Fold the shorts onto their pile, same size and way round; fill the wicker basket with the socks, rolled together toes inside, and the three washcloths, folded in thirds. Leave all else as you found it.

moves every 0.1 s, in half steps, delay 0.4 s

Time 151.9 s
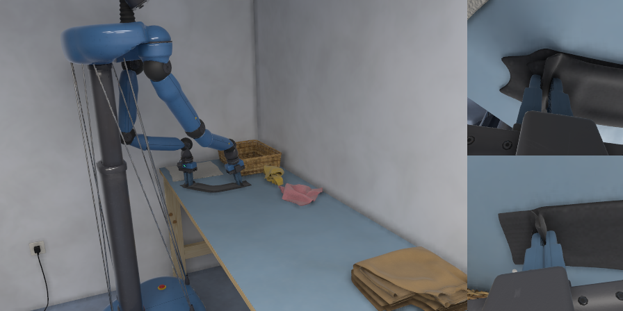C516 R498701785520597510412523459005e448605720 L426702793500600500585500448013e355620765

R506504501500500500507 L492502505500500500507
R508504502 L491500504
R504504500500500500504 L492500505500500500503
R501498498 L494496506
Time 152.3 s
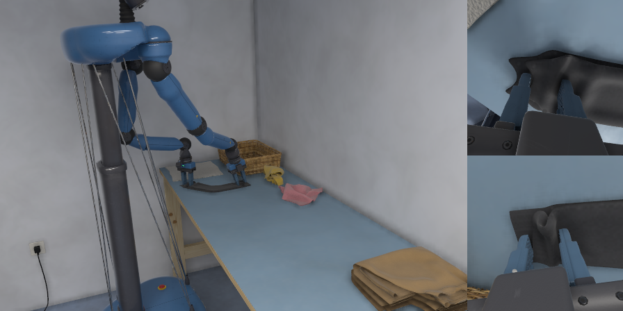C516 R500701786521597510412523458035e450603722 L425702794500600500585500448036e354620764

R499490495 L494488506499500497503
R496476491 L492480505498500496500
R495464485501500498505 L492476502498500496500
R492460482 L495478501498500496500
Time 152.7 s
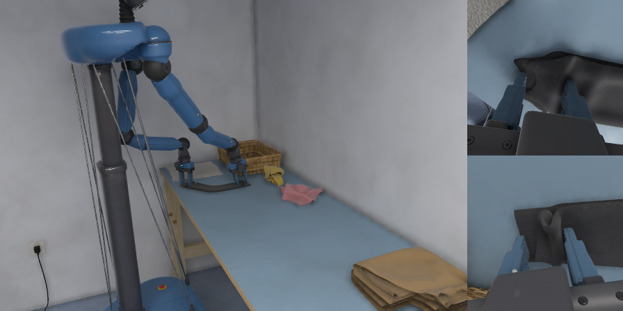C516 R501700787521597510412523459045e452601724 L423702795501600500585499448046e353620763

R493460477 L497484501
R495464469501500503500 L500492500
R497468461502500504504 L500498500500500500500
R500466444504500505500 L500498500
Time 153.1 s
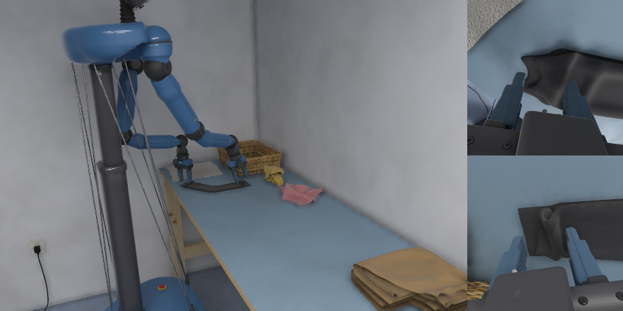C516 R500695784522597510412524459051e448607717 L421698796503600498585496448049e351619761

R501464428505500508500 L500498500
R501464417507500509500
R503464409507500509503
R503466404508500510500 L500498500
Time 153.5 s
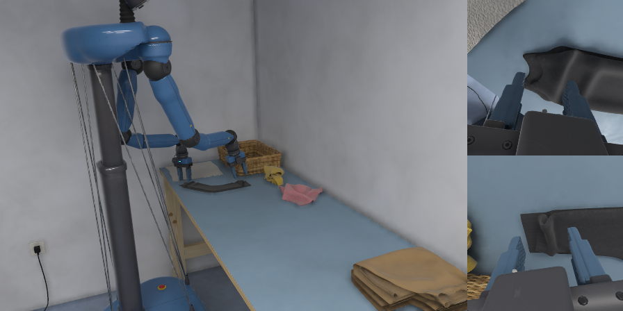C516 R499687777520597512412523459055e443613708 L421696796504600498585495448049e351619760

R504468407508500510500
R504472414507498511500
R504474423506498510500
R504480438505500508500
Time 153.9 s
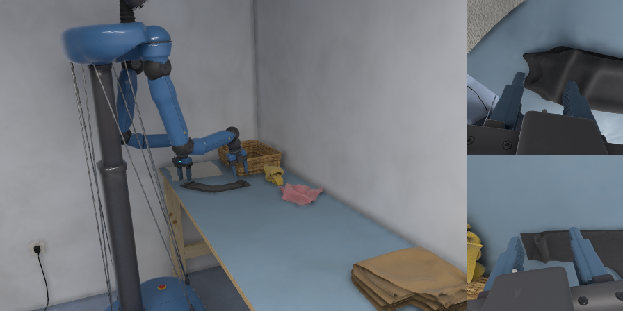C516 R500678758514598517411520460058e437619693 L421696796504600498585495448049e351619760

R502486453504500505503
R501492475
hold
hold
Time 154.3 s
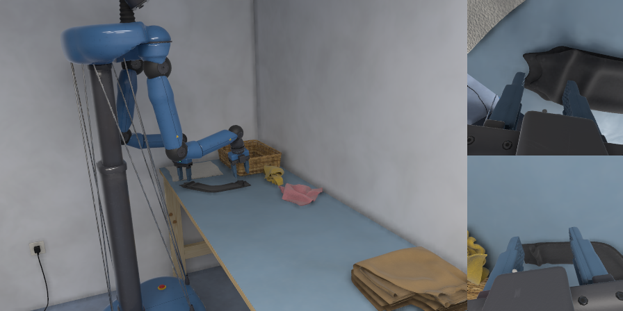C516 R500672740507597523410516460058e431621683 L421696796504600498585495448049e351619760

hold
R500500500
hold
L498498499
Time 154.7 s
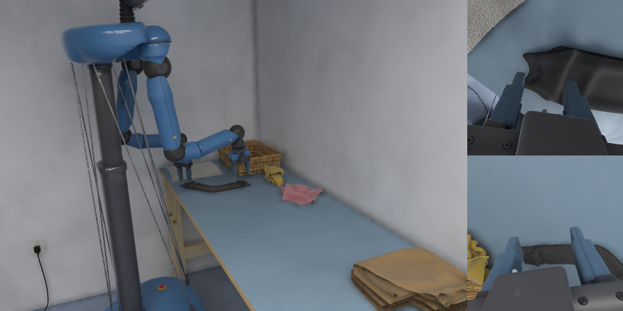C516 R500671736505597524409515460061e429622681 L421696796504600498585495448049e351619760

hold
hold
L499506502499500497503
L498514503
L496518502
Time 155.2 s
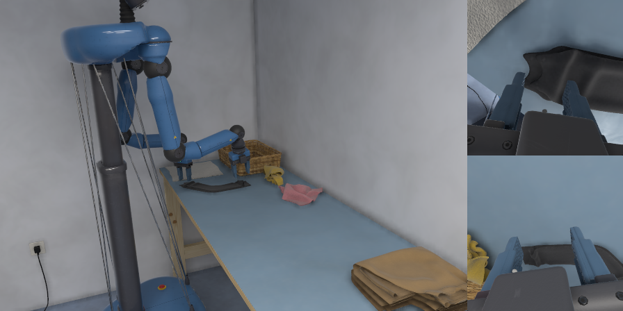C516 R500671736505597524409515460061e429622681 L421696796504600498585495448049e351619760

L498518503499500497505
L495520504498500496500
L495520504
L498516503
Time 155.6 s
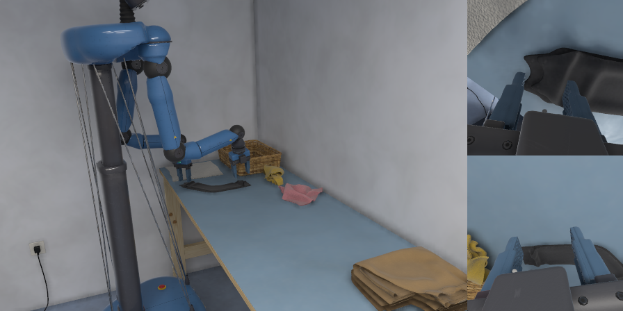C516 R500671736505597524409515460061e429622681 L421698797505600497585494448051e351619759

L499512502499500497500
hold
hold
hold
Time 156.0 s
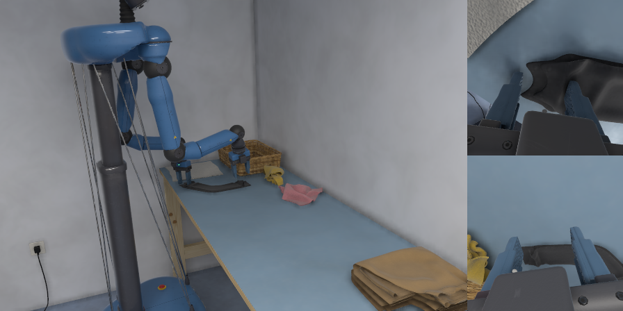C516 R500671736505597524409515460061e429622681 L420702798507600496585492448054e352619759

hold
L501506498498500499495
L504506498499500497487
L508506495498500496500
L511506493496500495487
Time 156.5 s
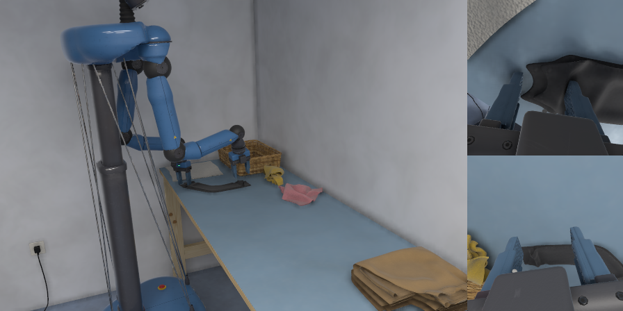C516 R500671736505597524409515460061e429622681 L420702798508600496585491448053e352619758

L513506494497500494500
L513506494496500491490
R503500499 L514506492494498490490
L513506494495498492492
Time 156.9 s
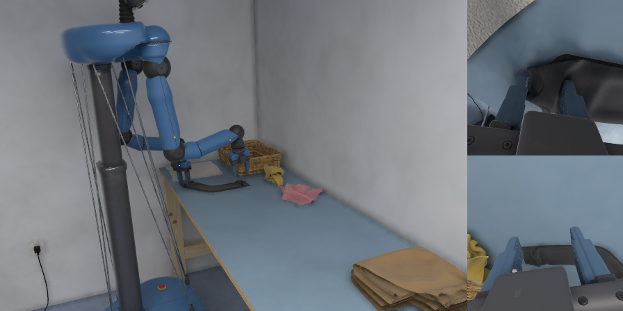C516 R500671736505597524410515460061e429622681 L420703797508600495585490448035e352619759

L511506493
L513508494498500496490
L514508492
L513508494499500497492
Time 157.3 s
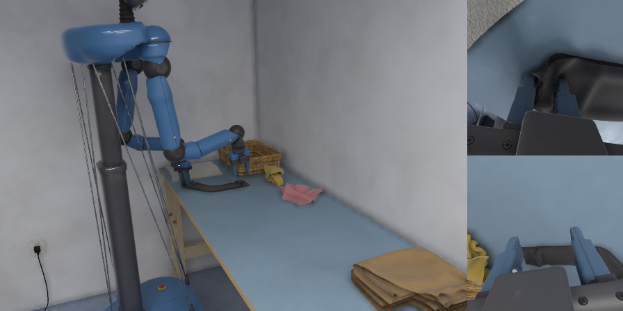C516 R500671736505597524409515460061e429622681 L422702796512599493585486449026e352619758

L511506493499500497492
L506502497
L504502498500500500495
hold
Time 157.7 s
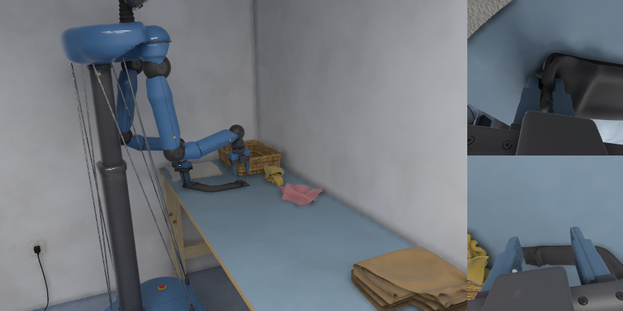C516 R500671736505597524409515460061e429622681 L424703795513599492585484449010e352619759

hold
hold
L503490499501500503500
L505476499503500506500
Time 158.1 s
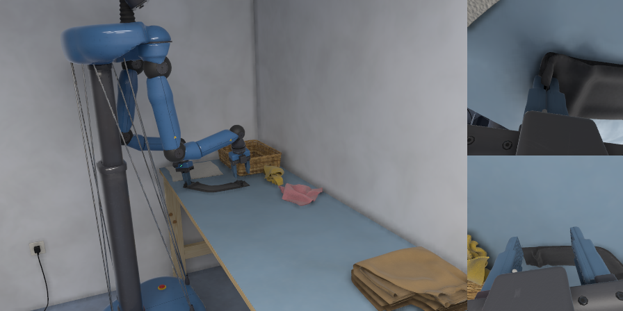C516 R500671736505597524409515460061e429622680 L425702795514599492585484449005e352619759

L509464496505500508500
L511456493505500508500
L519448488505502508500
L529442482504506505500
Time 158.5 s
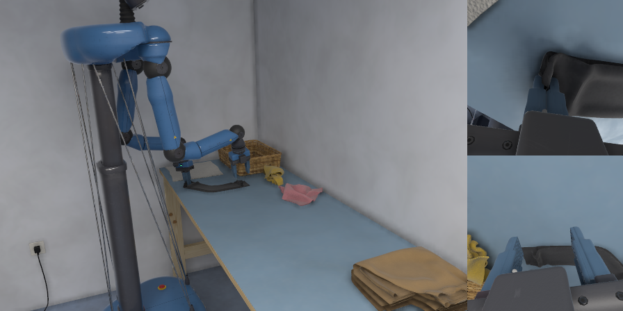C516 R500671736505597524409515460061e429622681 L425701794513599493585485449005e352619759

L540434475506510506500
L546430469506512506500
L551430470507512504500
L550434471508512502500
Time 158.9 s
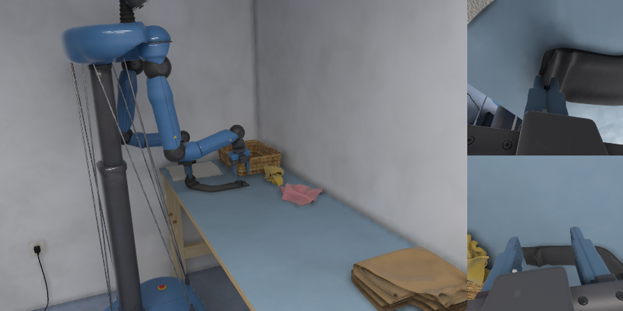C516 R500671736505597524409515460061e429622681 L429691792508600497585492447005e352620762

L541446473506510501500
L530460481503508502500
L516476489
hold
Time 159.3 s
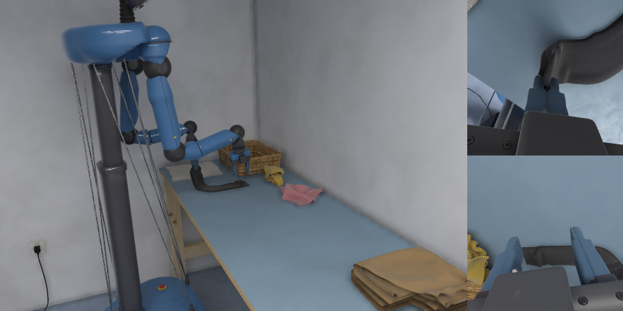C516 R500671736505597524409515460061e429622681 L439675786504600502580497440005e357621768

L500500500
hold
hold
hold
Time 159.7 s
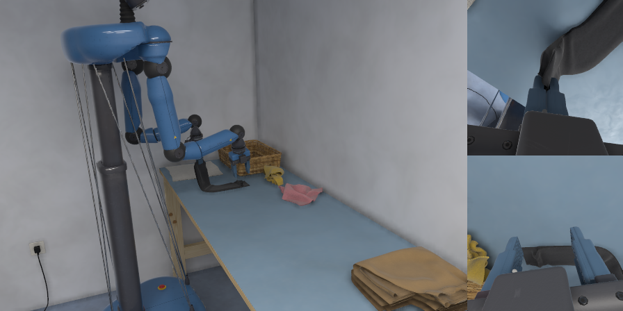C516 R500671736505597524409515460061e429622681 L445668782504600504577500436005e364622771

R500496500507504492500 L515478498501502494500
R500490500513508482500 L530454497501504487500
R497486501517510480500 L536444498500502484500
R499484502517510480503 L534446497499502483500
R499486502516510481500 L534448497500502481500
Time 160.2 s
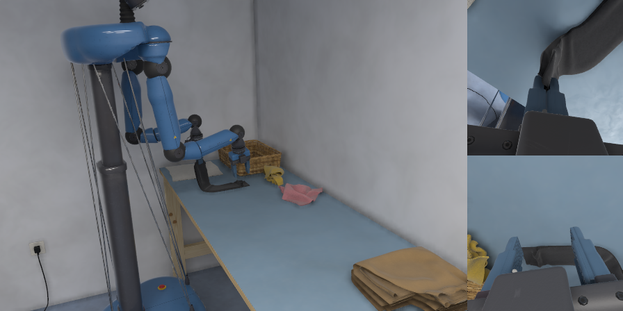C516 R500671736505597524409515460061e429622681 L445668782504600504577499436005e364622771

R499486502516510484500 L536450498500502481500
R499486502517510487500 L536452498500502484500
R499486502516510489504 L533452499500502484500
R497486501516512489500 L532452500500502484500
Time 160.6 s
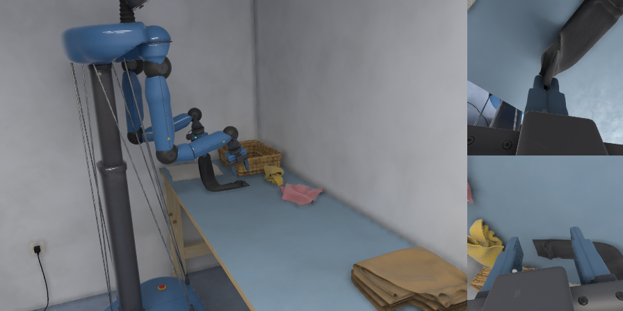C516 R500668736520592534410531469061e420622675 L452657782515599503575491435005e367622771

R496486500516512489500 L531454499500504484500
R496486502515510490500 L529456498501506482500
R496486502515510490500 L530456501503506483500
R496486502517510491503 L528456503504506486500
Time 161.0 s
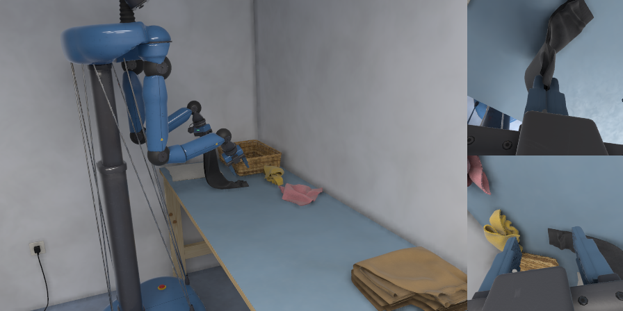C516 R500665736533584542412544480065e413622671 L459646781528596503573481434005e370622772

R497484501516510493500 L530456501504508486500
R497484501515510495500 L530454501506510485500
R496486502516510496500 L527454502508510486500
R496484502516510496500 L527454502508510486500
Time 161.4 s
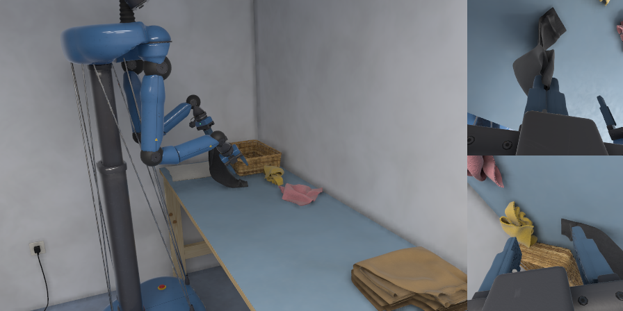C516 R499662737543576548415552493065e406621667 L466637781540592503567473431005e374622772

R496484500516508496500 L527454502508512486500
R496484502516508496503 L527454502510514487500
R496486502517510499500 L524456503512514488500
R495484501519510500500 L524460503513516489500
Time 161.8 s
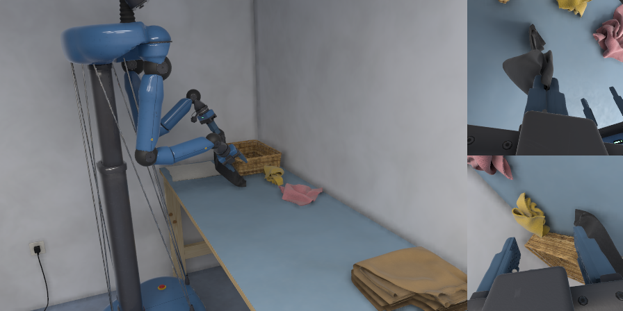C516 R499659737550568554417556506068e401620664 L472627782549587504560470426005e379622772

R494484503519510500505 L522466502512516491500
R492484505520508502500 L521470501512516491500
R493482508523508504500 L520474502514518492500
R492480509525510505500 L517480503513518494500
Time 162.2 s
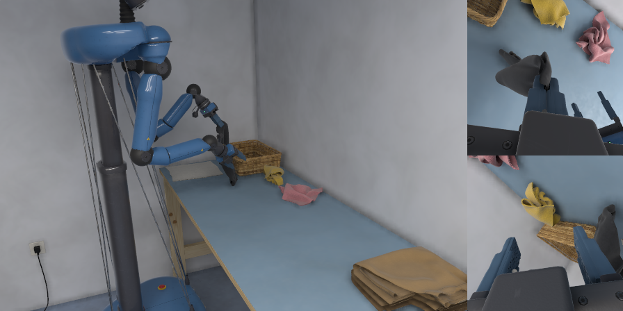C516 R498655737556560558420556519068e398618661 L478617782558582505549470418005e384622773

R491482511526510506500 L515486502513518494500
R490480513529510510500 L513492501515520495500
R489480514529508510504 L513496501516520496500
R486480515531508511500 L512498503515520498500
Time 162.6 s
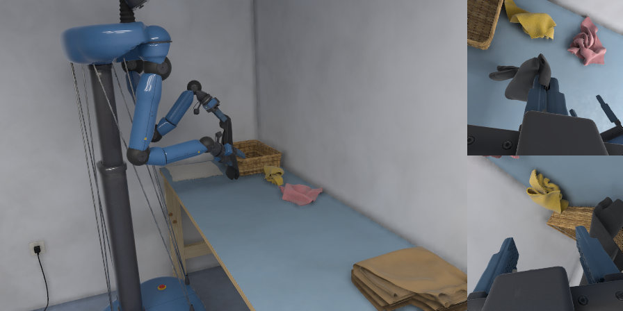C516 R497652738559551563421551533073e395617659 L483610783563577505536476410005e389621774

R487482513531508514505 L511496502515520498500
R488480516530508516500 L511496502515520498500
R490480517530506516500 L509498501516522500500
R488482516531506518500 L509498501516522500500
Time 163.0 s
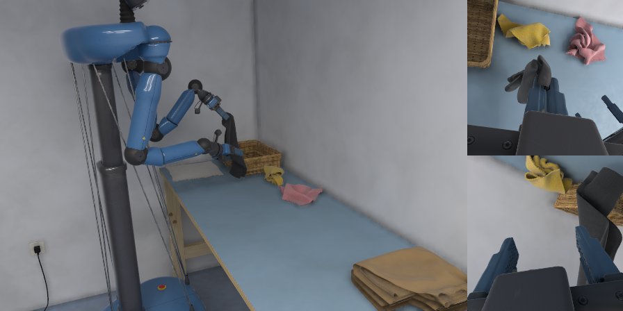C516 R494647741561541568421537549073e393616657 L486608783567574504522485404005e390621774

R488484516531506518500 L509498501516522500500
R490482517530504520500 L509498501516522500500
R492484514527504518500 L509498501516520500500
R495490509517502510500 L504498500509512501500
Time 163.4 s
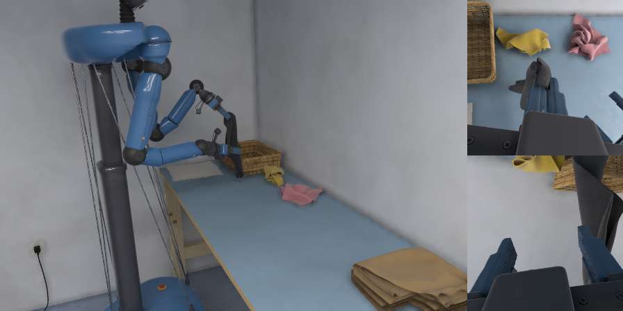C516 R492643745561531573421515560078e392616655 L488608783568573502506497400005e392620774

hold
R500498500500500500500 L500500500502502501500
hold
hold
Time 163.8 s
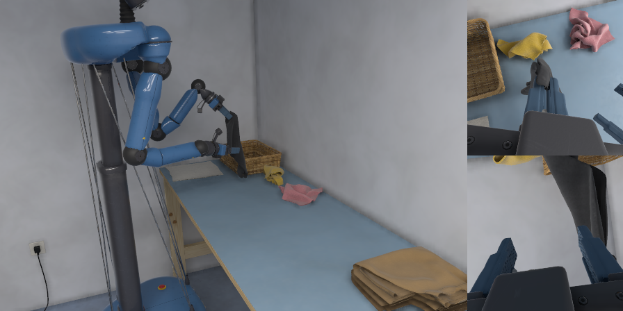C516 R490640748560523577423490563078e393615653 L490607784568573500490509401005e394620775

R497500501502500501503 L500498500501502498500
R494494506511502509500 L503498499507510500500
R493490512520502517500 L504498500513518501500
R495488513524502521500 L506498501517522503500
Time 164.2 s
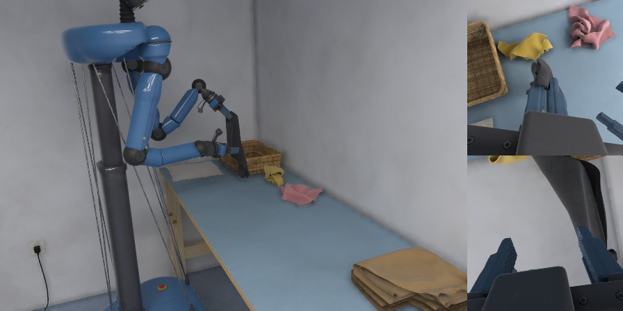C516 R490639748560522577424487563078e393615653 L491607784568574500488510401005e394620775

R496490511524502521500 L508500502517524503500
R494490510523502520500 L509500501517524503500
R494492510521502519500 L506500501518522501500
R497492510520502521500 L504498500518522501500
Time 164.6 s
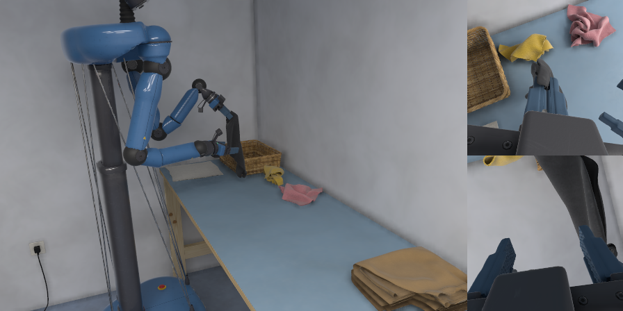C516 R489638750559520578425477562081e394615653 L491607784568574499481515403005e395619775

R497492510522502522500 L504498500515524502500
R494490510522500522500 L504498500515524502500
R495492509520500521500 L504500500516524500500
R497492510520500521500 L504500500516524500500
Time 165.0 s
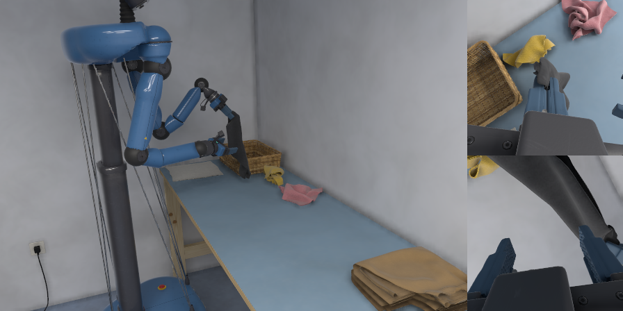C516 R488636752558515580432455558081e394616652 L493607784566575497464527411005e398619776

R497492510522500522500 L504500500515522502500
R495492509522500522500 L504500500515522502500
R495492509522500522500 L504500500516524500500
R497492510521500524500 L503498502514524499500
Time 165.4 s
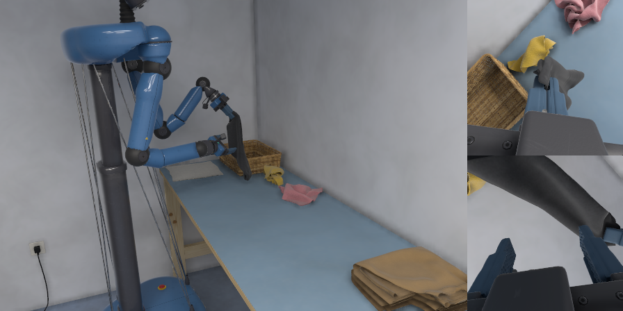C516 R487635754556512582442436549081e395616652 L494607784564576494449537422005e400618777

R498494508521500524500 L502500501513524498500
R496494507521500524500 L502502501513524498500
R495492509521500524500 L503502499513522498500
R497492510521500524500 L504502500513522498500
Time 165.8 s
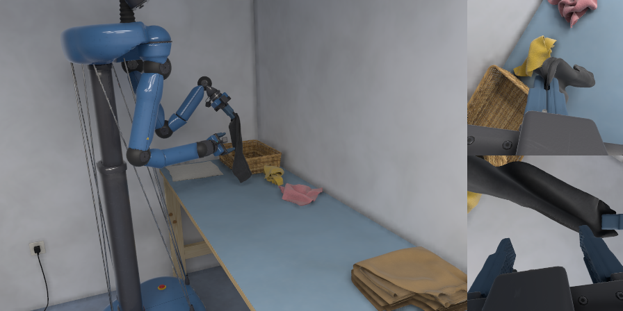C516 R486633756555507583454419537081e397616653 L495607784562578492436545437005e402617778

R498494508521500524500 L504502500510524499500
R498494508521500524500 L503504499510524499500
R496494507521498524500 L502504501511524497500
R496494507521498524500 L502504501511524497500
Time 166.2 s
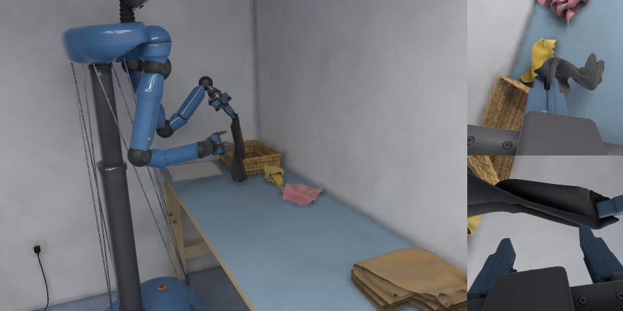C516 R485632758554504584470407523081e398617653 L496608784562578489427551454005e403617778

R497494505520500526500 L502506501511522497500
R499494506520500526500 L503506499509522496500
R499494506521498524500 L503506499509524496500
R498496508521498524500 L502508501509524496500
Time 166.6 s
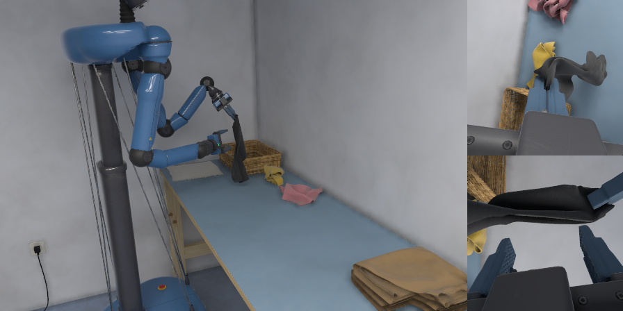C516 R485630760553500585488401508081e399617653 L497609784560578484421555472005e404616779

R496496507520498526500 L502508501509522496500
R497496505518498525500 L502508501509524496500
R499496506520498526500 L500508500509524496500
R499496506520500526500 L500508500508522498500
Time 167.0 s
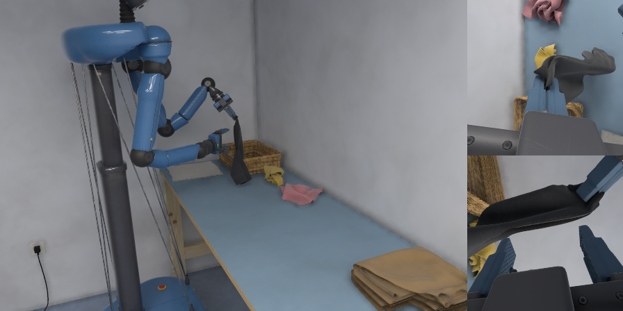C516 R484629761553497585507401492081e400617653 L497610784559578480419558490005e404616780

R500496504520500526500 L500510500508522498500
R500498504520498526500 L500510500509524496500
R500498504520498526500 L499512502509524496500
R498496503520498526500 L499510502509524496500
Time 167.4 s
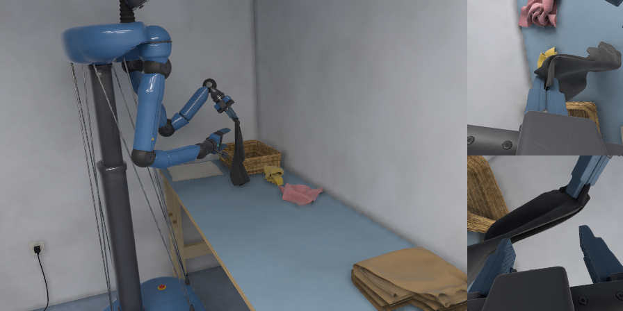C516 R484628763552494585526406477081e401618653 L497612785557578475421561509005e404616781

R498498503518498525500 L499510502509524496500
R500498504517498526500 L499512502511522497500
R500498504518500525500 L499510502508520498500
R499500502512500514500 L498506499505514499500
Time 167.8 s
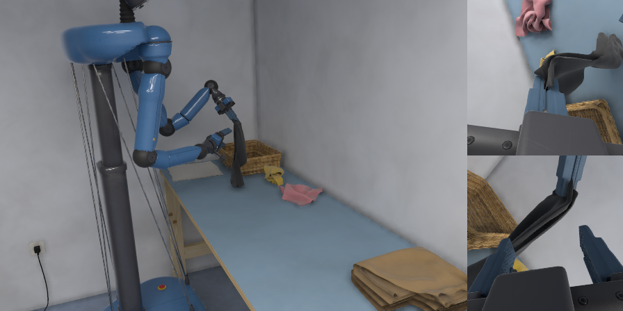C516 R484628764553492584544418464081e402618654 L498614785554579470426561526005e405616782

hold
hold
L500498500
hold
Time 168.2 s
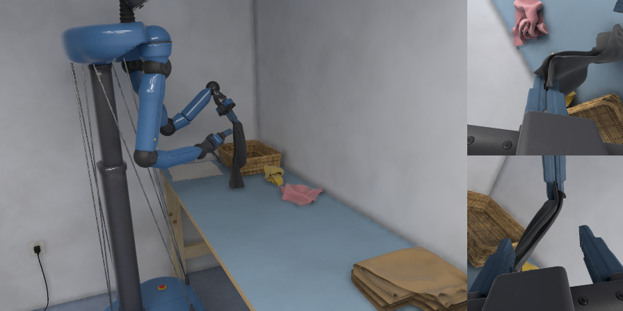C516 R484627765554490583559434454081e403618654 L497617785551580467433561543005e405615783

hold
hold
hold
hold
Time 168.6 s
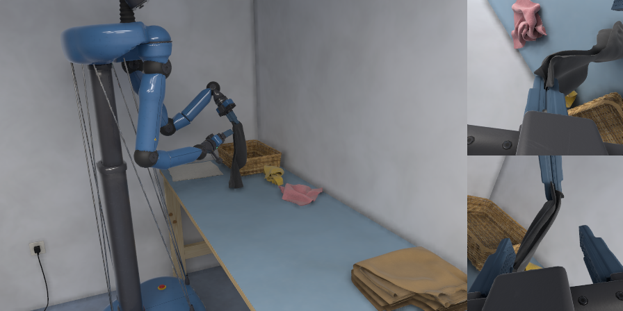C516 R484628765554489583560436453081e404618654 L497617785550580466434560545005e405615783

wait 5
R511494516502500501505
R523488532503500499510
R528486540503500499500
R526490539503500499512
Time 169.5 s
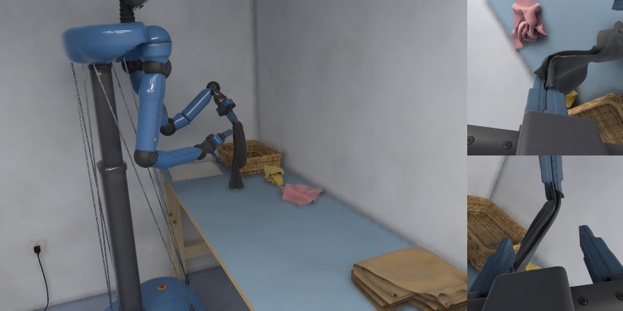C516 R484628765554489583560436453081e404618654 L497617785550580466434560545005e406615783

R524492535503500499500
R523492532
R521492531502500501500
R519496530
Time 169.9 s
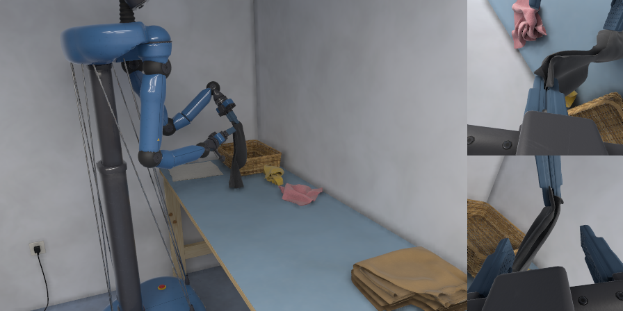C516 R488626770554488583560436452090e408620659 L497617785550580466434560545005e406615783

R519496530
R519498530501498498500
R518498529503498499500
R517498526502500501500
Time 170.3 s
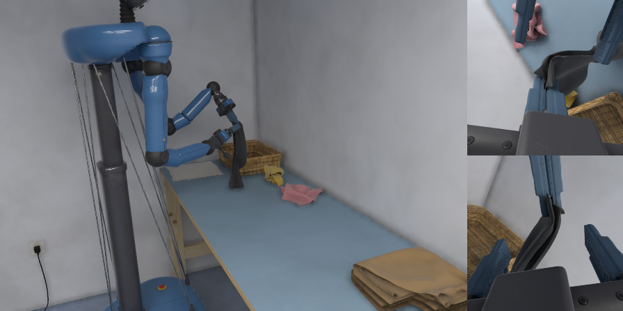C516 R493624778554486583560437450093e413622666 L497617785550580466434560545005e406615783

R515498525501500503500
R513498522
R508498514
hold
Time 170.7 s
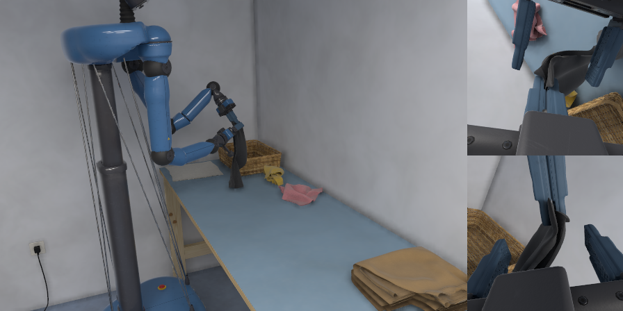C516 R497624784554485583560438450093e418622672 L497617785550580466434560545005e406615783

hold
hold
R498500499500500500484
R501500498500500500468
